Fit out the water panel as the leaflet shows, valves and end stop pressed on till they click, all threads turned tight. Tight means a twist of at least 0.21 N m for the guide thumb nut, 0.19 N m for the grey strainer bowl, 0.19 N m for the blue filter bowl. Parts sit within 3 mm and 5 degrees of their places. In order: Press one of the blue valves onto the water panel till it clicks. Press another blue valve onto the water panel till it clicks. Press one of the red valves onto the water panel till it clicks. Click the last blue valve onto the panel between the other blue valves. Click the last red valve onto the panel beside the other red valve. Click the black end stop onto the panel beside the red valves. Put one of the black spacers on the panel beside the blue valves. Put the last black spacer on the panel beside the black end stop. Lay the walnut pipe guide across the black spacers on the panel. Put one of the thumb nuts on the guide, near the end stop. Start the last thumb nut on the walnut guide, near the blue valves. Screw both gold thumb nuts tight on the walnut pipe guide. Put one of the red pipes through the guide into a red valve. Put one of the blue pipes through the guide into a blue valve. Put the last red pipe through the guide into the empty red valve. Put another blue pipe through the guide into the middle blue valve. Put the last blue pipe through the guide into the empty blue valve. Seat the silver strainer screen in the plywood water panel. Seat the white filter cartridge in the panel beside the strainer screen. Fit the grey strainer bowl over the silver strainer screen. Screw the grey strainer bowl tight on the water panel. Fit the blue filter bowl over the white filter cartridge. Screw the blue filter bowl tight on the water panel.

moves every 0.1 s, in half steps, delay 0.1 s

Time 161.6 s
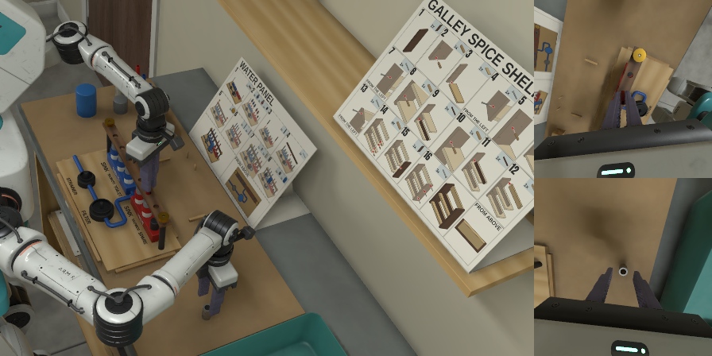C545 R519851488500600500549500413048e475782427 L476828555500600500448500415011e422763609

hold
hold
L500488500
L500464500
L501446512500496500516
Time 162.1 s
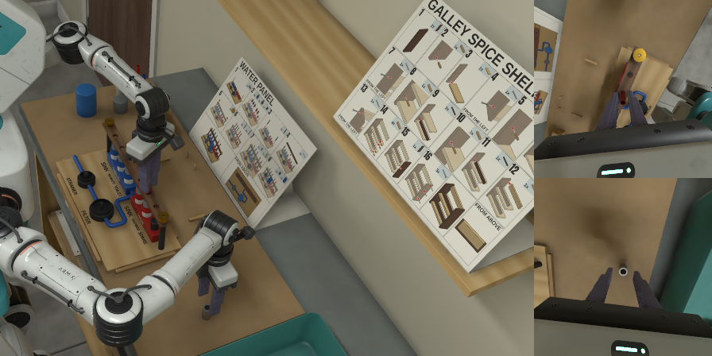C545 R519851488500600500549500413048e475782427 L476827556500600500448500415022e422763608

L500440534500490500500
L499450561500482500500
L499470586500474500500e469484545
L500486602499468502500e464492554
L500494606499466502500e464500554
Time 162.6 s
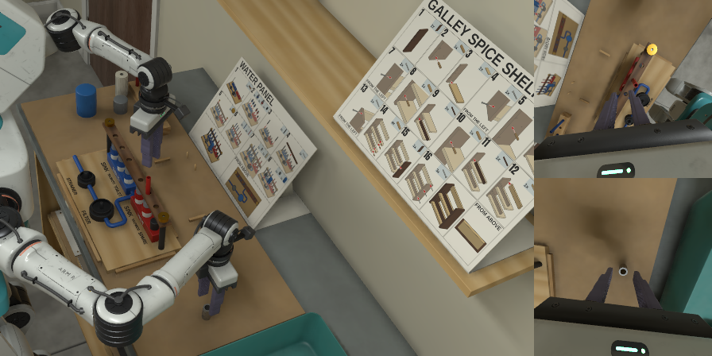C545 R519851488500600500549500413048e475782427 L476814568501600500460500408037e417757614

L500498606500466500500
L500502606502468501500
L501506605502468501500
L501508605500468500500
L501510605500468500500e472506531
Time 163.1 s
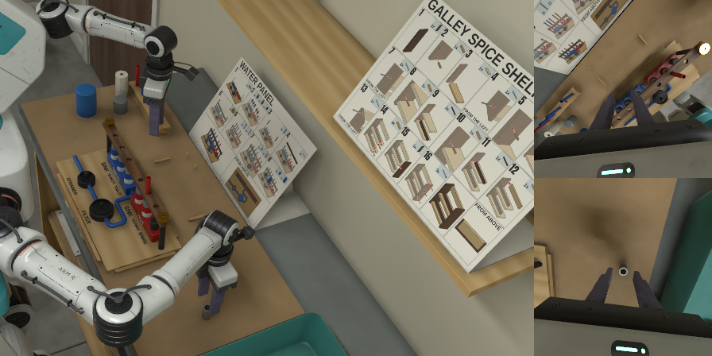C545 R519851488500600500549500413048e475782427 L476814598500600500491500400038e408759628

L500512606502466501500e473502524
L501514605503466499500
L502520603503468499500
L500526602500468500500
L501530600500470500500
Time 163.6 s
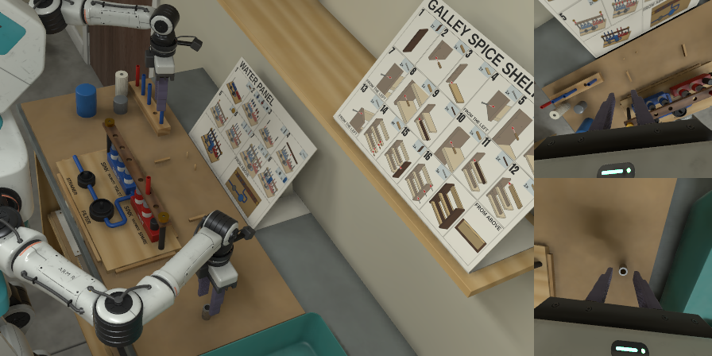C545 R519851488500600500549500413048e475782427 L476818630500600500526500403038e402764636

L501534591503472499500
L501538575503476499500
L500542555500484500500
L500542534500490500500
L500536516503494499500e497510505
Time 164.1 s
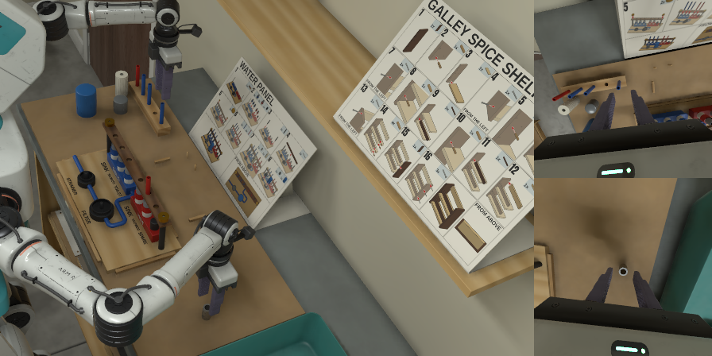C545 R519851488500600500549500413048e475782427 L476828650500600499546499411038e402769637

L502526505
L502514501
L500510500
L500506500
hold
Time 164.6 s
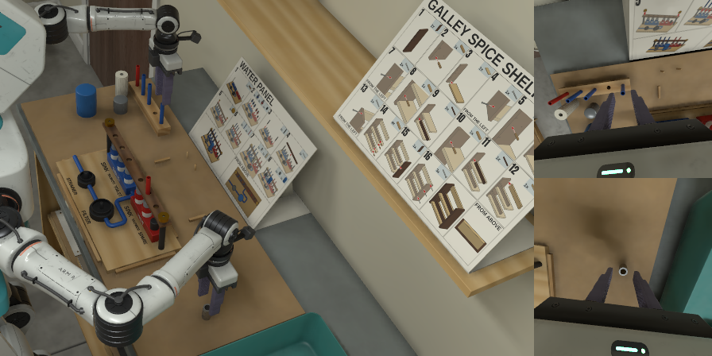C545 R519851488500600500549500413048e475782427 L476834652500600500548500412038e402772638

hold
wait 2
L500516500
L503532499
L502538501
L500536500
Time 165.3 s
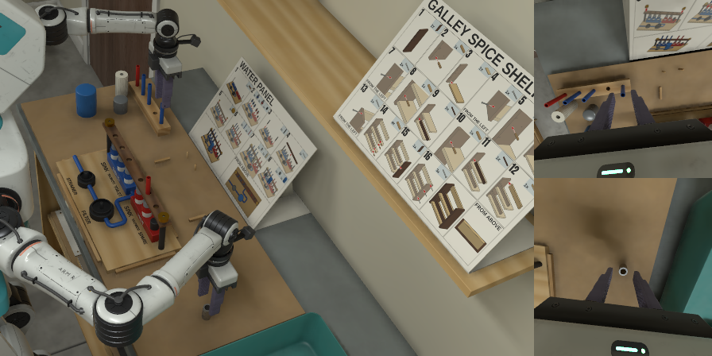C545 R519851488500600500549500413048e475782427 L476838652500600500548500412038e402773638

L500534500
L500532500
L500520500
hold
hold
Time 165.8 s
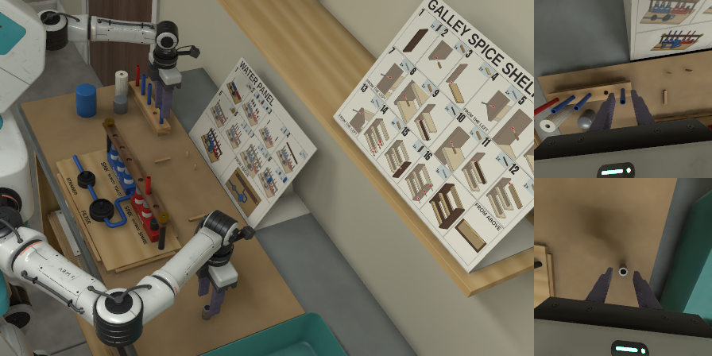C545 R519851488500600500549500413048e475782427 L476846652500600500548500412038e402778639

L500500500500500500462
hold
hold
hold
hold
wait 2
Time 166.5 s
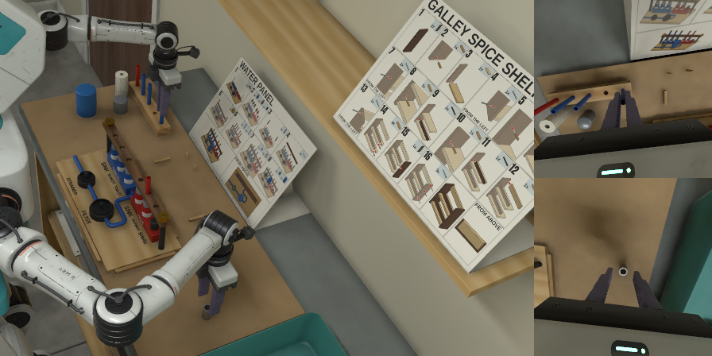C545 R519851488500600500549500413048e475782427 L476847652500600500548500412011e402778639

hold
L500496500
L500476500
L501452498
L498430490e499462493
L494418477e494454494
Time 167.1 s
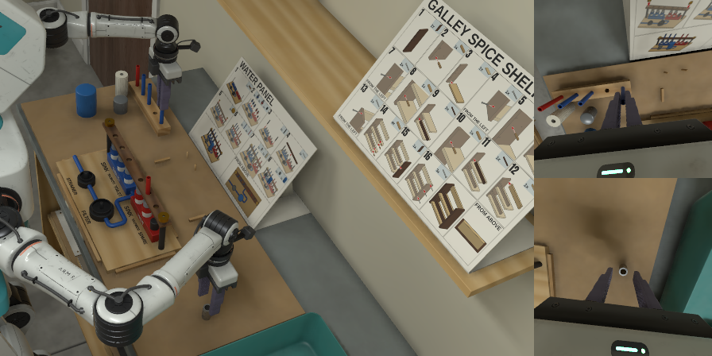C545 R519851488500600500549500413048e475782427 L476839652500600500548500412011e402775639

L487420452e487456500
L483430430
L481442417
L478454411
L476462405
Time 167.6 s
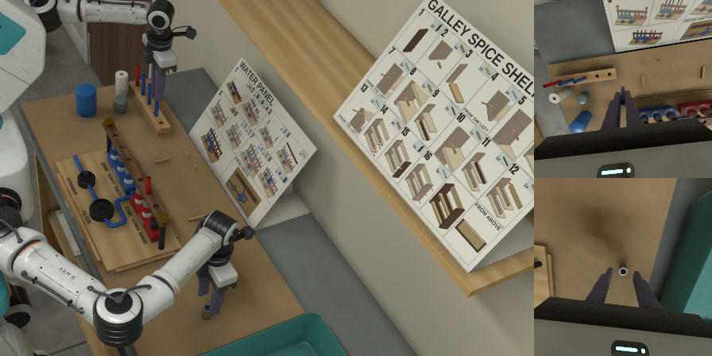C545 R519851488500600500549500413048e475782427 L471819632501600501548500412011e397763639

L478468402e495474493
L477474399e502474488
L477478399e506478485
L476482401e509480482
L478486402e512482482
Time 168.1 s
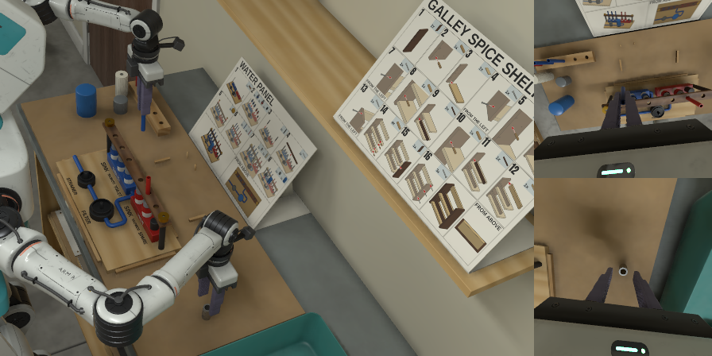C545 R519851488500600500549500413048e475782427 L466812607501600501548500412011e397757637

L480490410e516484479
L483498423e515488481
L487504441
L490510456
L494514477
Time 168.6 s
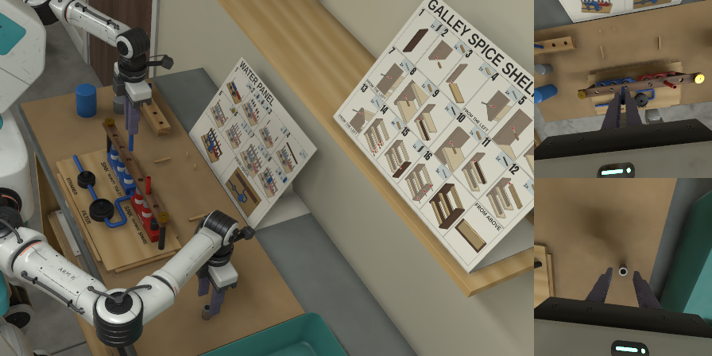C545 R519851488500600500549500413048e475782427 L461811586500600501548500412011e401753631

L499516493
L500514500
L499510502
hold
hold
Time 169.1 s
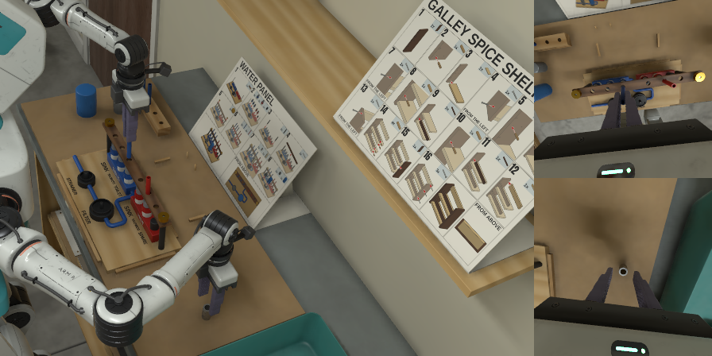C545 R519851488500600500549500413048e475782427 L460814584500600500548500412011e402754631

hold
L502506501
L502510501
L500512500
L500512500
L500512500
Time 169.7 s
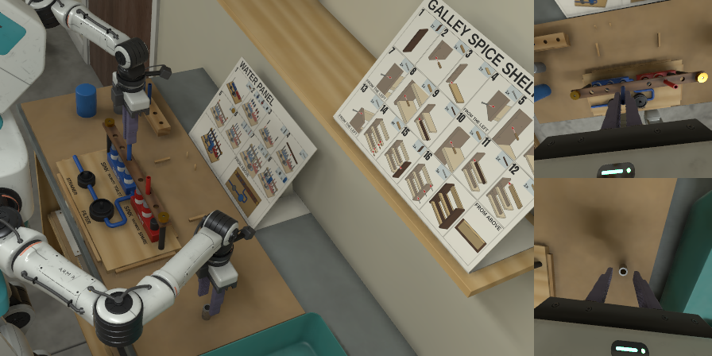C545 R519851488500600500549500413048e475782427 L460817584500600500548500412011e402755632

L500510500
L500506500
hold
hold
L500520500
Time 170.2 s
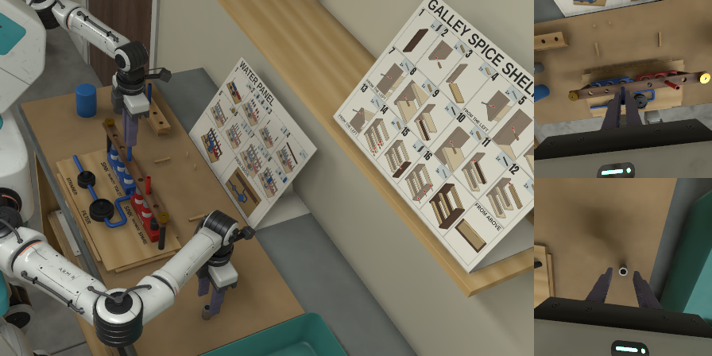C545 R519851488500600500549500413048e475782427 L460818584500600500548500412011e402756632

L500538500
L500544500
L499540502e502512505
L500526500
L500508500
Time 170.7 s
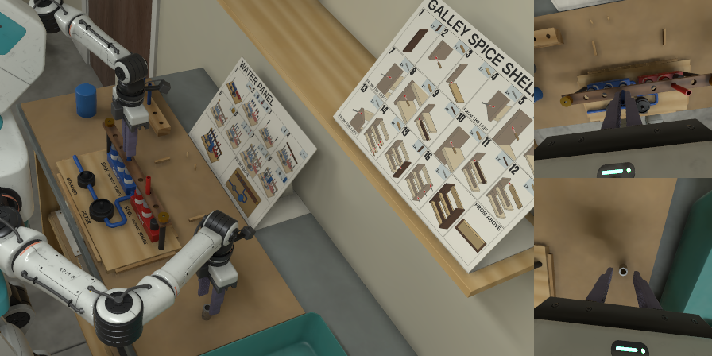C545 R519851488500600500549500413048e475782427 L460828584500600500548500412011e403760633

hold
hold
L500500500500500500511
hold
hold
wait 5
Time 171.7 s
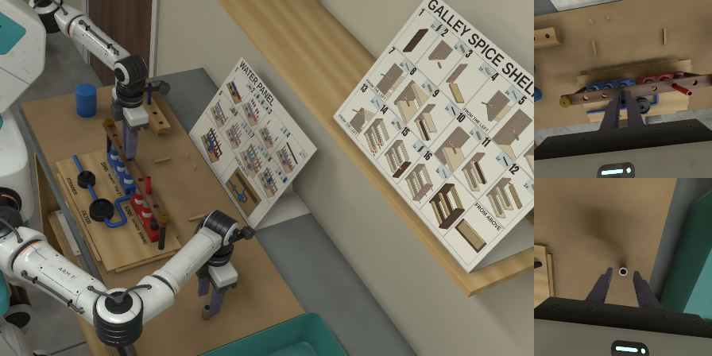C545 R519851488500600500549500413048e475782427 L460828584500600500548500412021e403760633

hold
hold
L500488500
L500464500
L500446513500504500516
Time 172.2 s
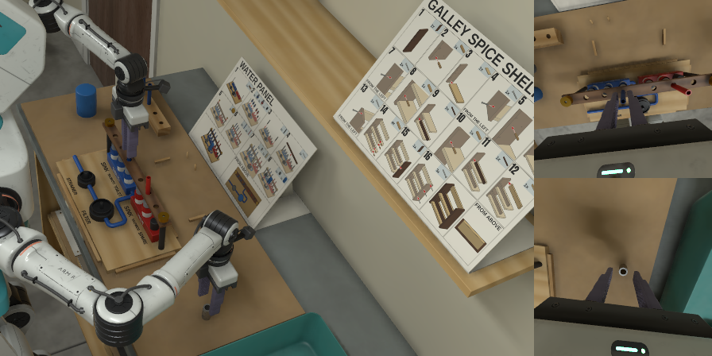C545 R519851488500600500549500413048e475782427 L460826584500600500548500412022e403760633

L497440535501508498500
L497450564502512496500
L495470590503518495500e453498534
L494486604503520495500e444508540
L494494608503522495500e447518540
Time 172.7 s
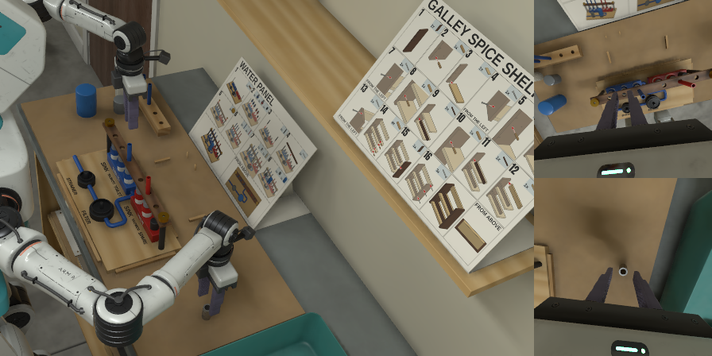C545 R519851488500600500549500413048e475782427 L459814601504600501537499407022e395756638

L494500608504522493500e449520536
L495500606504522493500e449520532
L495502606504522493500e452518526
L495506606502522492500
L495508606501522494500
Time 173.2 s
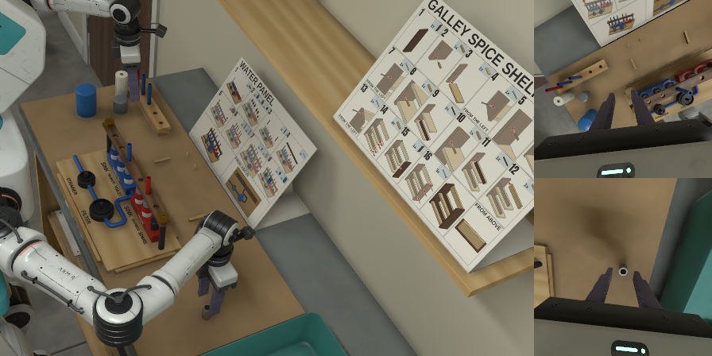C545 R519851488500600500549500413048e475782427 L458814634512599501514499401038e378763649

L495508606503520495500
L496510605502520492500
L494512604502522492500
L493516605502522492500e487510507
L496520605502522492500
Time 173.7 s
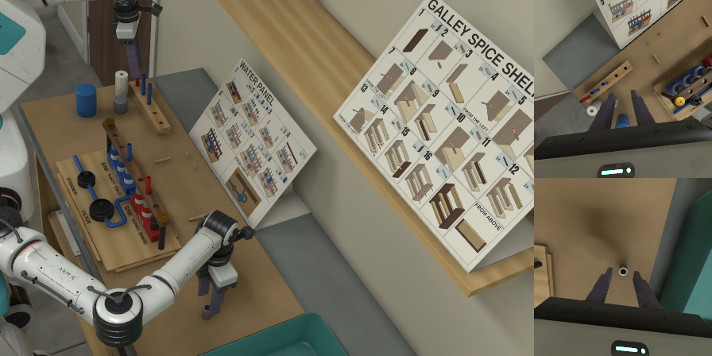C545 R519851488500600500549500413048e475782427 L456816660517598498496499400038e373768652

L495522602502522492500
L496528600499520493500
L497532589499518493500
L498536576501516494500
L501540557503512495500
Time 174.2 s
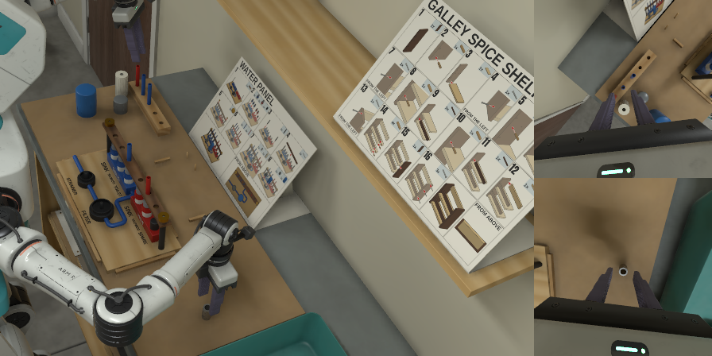C545 R519851488500600500549500413048e475782427 L454824687523597493477499403038e376773652

L501542537504508497500
L501536519503504499500
L502524505
L503516499
L502510501
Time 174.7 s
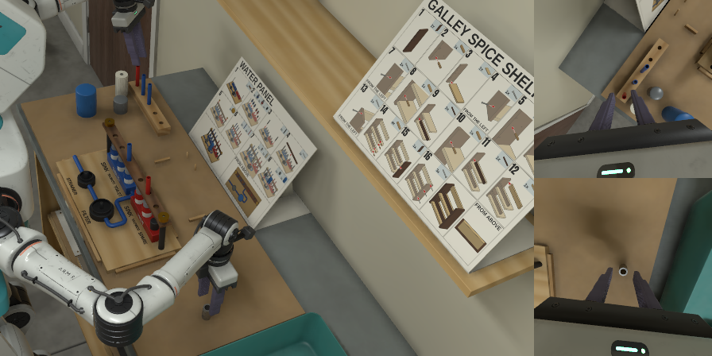C545 R519851488500600500549500413048e475782427 L454833694525597493472500404038e381777651

hold
L500502500
hold
hold
L499516497
L498532495
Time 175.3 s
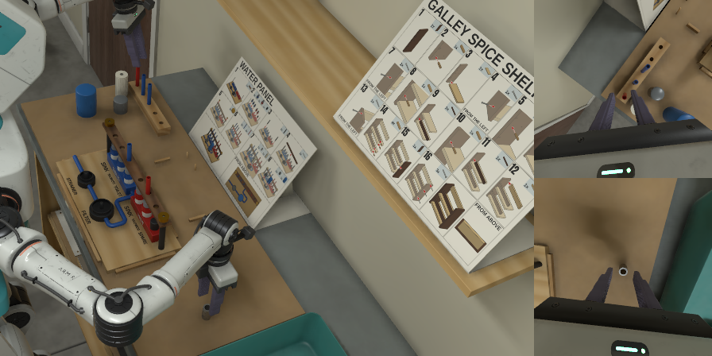C545 R519851488500600500549500413048e475782427 L454834694525597493472500404038e381778651

L499538497
L500536500e496508503
L501534498
L500530500
L500520500
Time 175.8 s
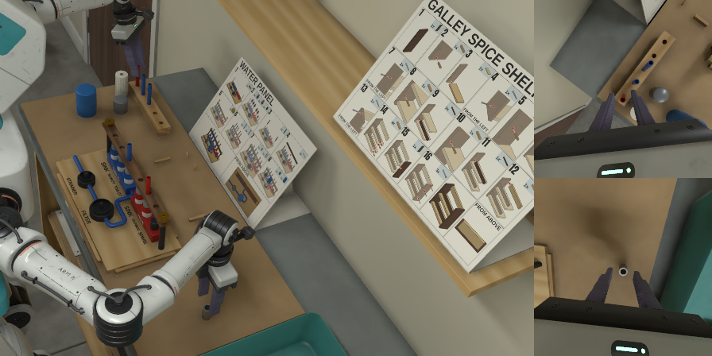C545 R519851488500600500549500413048e475782427 L454844694525597493472500404038e379781652

hold
hold
L500498500500500500462
hold
L500500500
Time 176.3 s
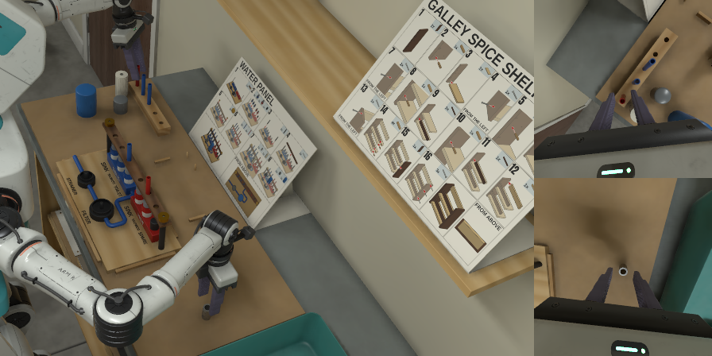C545 R519851488500600500549500413048e475782427 L454846694525597493472500404036e379783652

hold
hold
hold
L500496500
L500476500
L500452500
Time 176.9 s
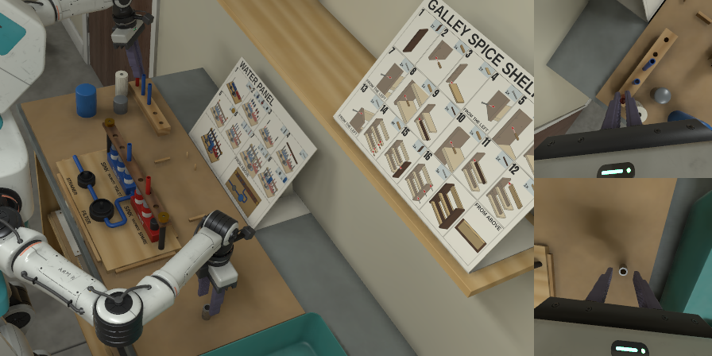C545 R519851488500600500549500413048e475782427 L454846694525597493472500404011e379783652

R500500500 L499428497
L500412491
L503404477
L505404462
L506412446e490454497
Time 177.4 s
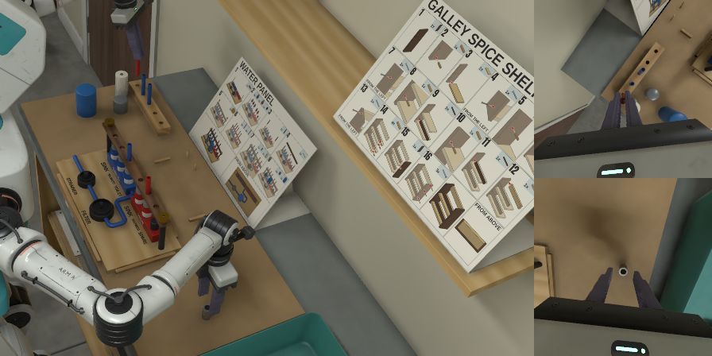C545 R519851488500600500549500413048e475782427 L455823690525597493472501404011e378772651

L508422434
L509434421
L512446411
L513456405
L513464400
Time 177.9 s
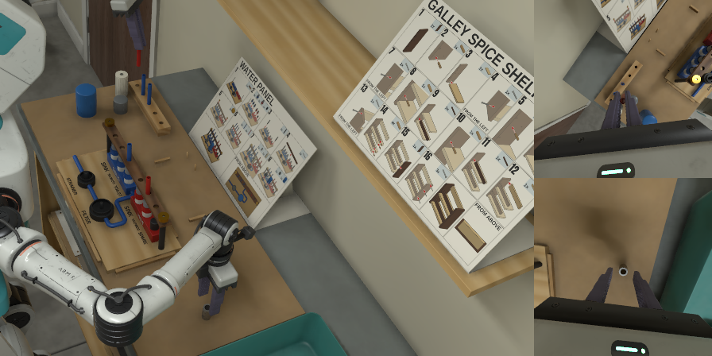C545 R519851488500600500549500413048e475782427 L457805672525597494472501404011e374765651

L514474398e500484496
L515480397e504482493
L514486394e508486493
L513490396e514486491
L513494396
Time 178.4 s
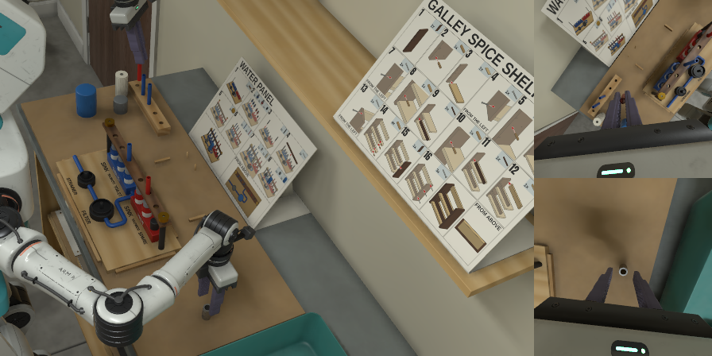C545 R519851488500600500549500413048e475782427 L461798643525597494472501404011e374761649

L516498395
L516502395
L514506394e533484481
L513508396e535482478
L513512396e538484475
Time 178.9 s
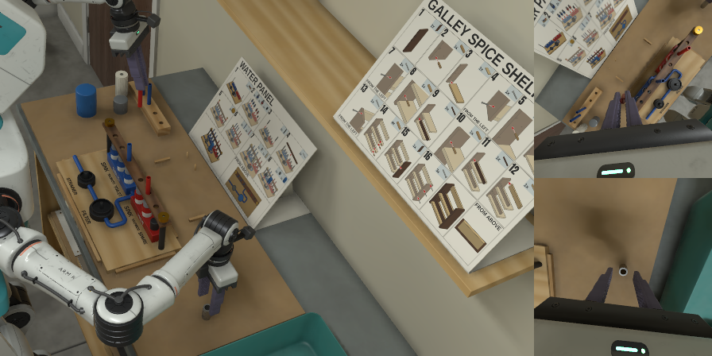C545 R519851488500600500549500413048e475782427 L465798614525597494472501404011e382757645

L515516397e542486473
L514518398e547488468
L514522398e548490465
L514526403e548492462
L512528414e542494464
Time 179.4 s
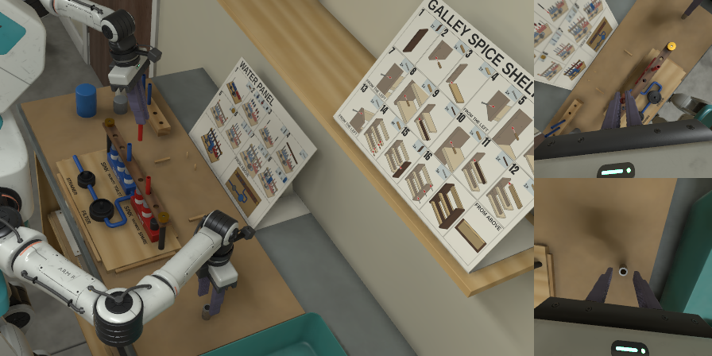C545 R519851488500600500549500413048e475781427 L468803585525597493472501404011e395753636

L509530428
L506530446
L504530463
L503526481
L500520496
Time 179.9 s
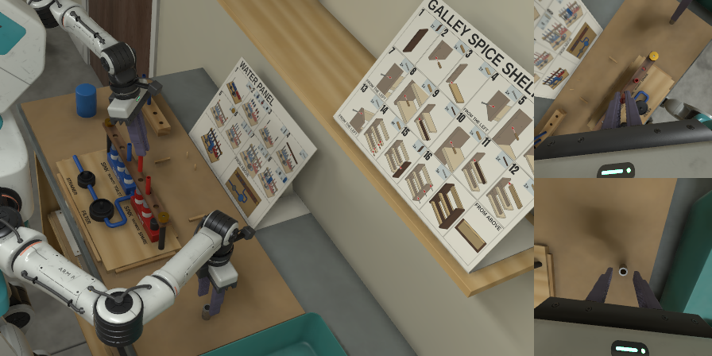C545 R519851488500600500549500413048e475782427 L471811567525597493472500404011e405753628

L500512500
L500506500
L500504500
hold
hold
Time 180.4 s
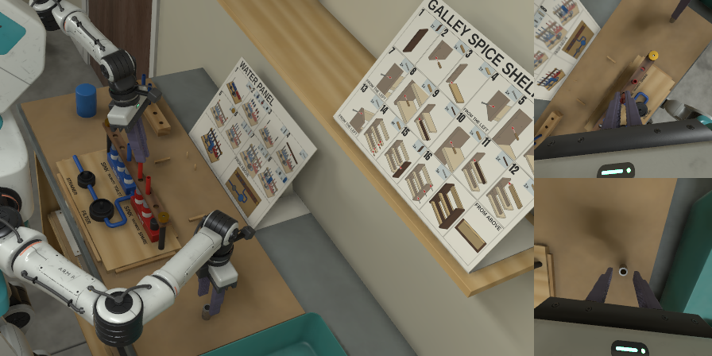C545 R519851488500600500549500413048e475782427 L471814566525597493472500404011e405754628

hold
L502504501
L502508501
L502512501
L500512500
L500512500
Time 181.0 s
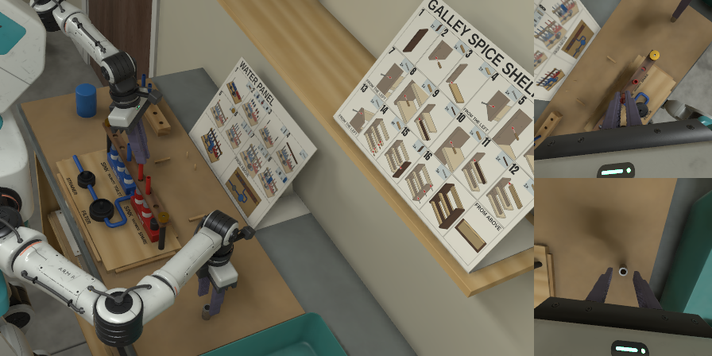C545 R519851488500600500549500413048e475782427 L471816566525597493472500404011e406755628

L500512500
hold
L500502500
hold
hold
L500518500
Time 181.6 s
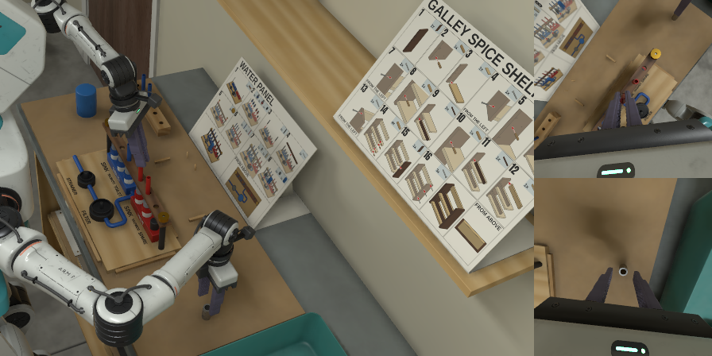C545 R519851488500600500549500413048e475782427 L471818566525597493472500404011e406756629

L500538500e503510504
L500544500
L500540500
L500526500
hold
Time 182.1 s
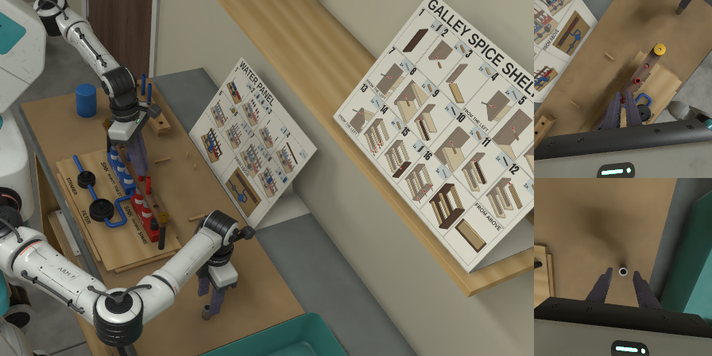C545 R519851488500600500549500413048e475781427 L471827566525597493472500404011e407759629

hold
L500500500500500500511
hold
hold
hold
L500496500
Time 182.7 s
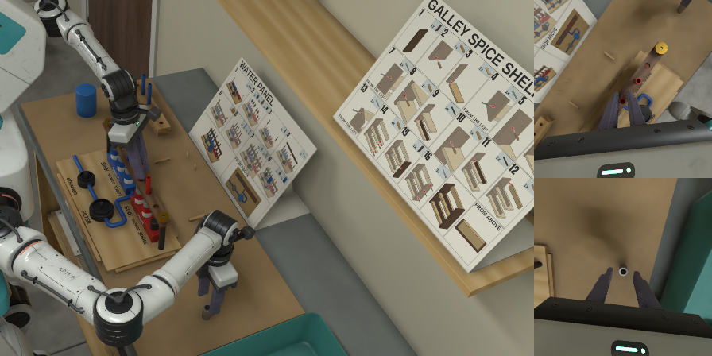C545 R519851488500600500549500413048e475781427 L471828566525597493472500404022e407760630

L500476500
L501454503500500500516
L499442520499500502500
L497442544501500503500
L495460572502500505500e466490525
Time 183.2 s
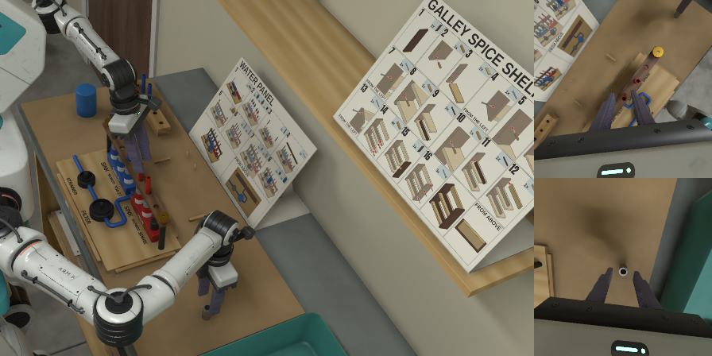C545 R519851488500600500549500413048e475781427 L471819568524597493472500404038e405757630

L495478595502500508500e460500533
L494492604502500508500e460510536
L493496605503500506500e464514533
L493500605503500506500e469516529
L494502604502500508500e472512523
